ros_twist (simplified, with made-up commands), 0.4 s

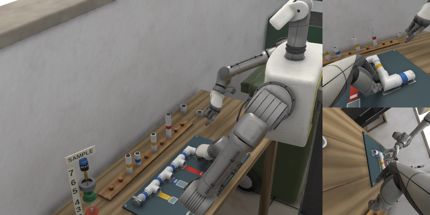R 487 -341 70, 47 22 -86, -43 90 0, 37, tips 13 14 134, 16 87 135, 7 47 80, -11 43 71. L 376 -79 32, -5 -40 -91, -99 14 0, 3, tips 16 -37 134, 17 -65 135, 7 -47 80, -11 -43 72. Base. Camera -135 1336 1245, 40 -75 -52, -89 -45 -4

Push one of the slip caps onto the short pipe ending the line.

right_twist: {linear: {x: 0.081, y: -0.111, z: -0.006}, angular: {x: 0.13, y: -0.42, z: -0.57}}
right_gripper: {position: 0.037}
right_thumb: {thumb_x: 0.000, thumb_y: 0.000, thumb_z: 0.000}
right_index: {index_x: 0.000, index_y: 0.000, index_z: 0.000}
right_middle: {middle_x: 0.000, middle_y: 0.000, middle_z: 0.000}
right_ring: {ring_x: 0.000, ring_y: 0.000, ring_z: 0.000}
left_twist: {linear: {x: 0.000, y: 0.000, z: 0.000}, angular: {x: 0.00, y: 0.00, z: 0.00}}
left_gripper: {position: 0.003}
left_thumb: {thumb_x: 0.000, thumb_y: 0.000, thumb_z: 0.000}
left_index: {index_x: 0.000, index_y: 0.000, index_z: 0.000}
left_middle: {middle_x: 0.000, middle_y: 0.000, middle_z: 0.000}
left_ring: {ring_x: 0.000, ring_y: 0.000, ring_z: 0.000}
cmd_vel: {linear: {x: 0.000, y: 0.000}, angular: {z: 0.000}}
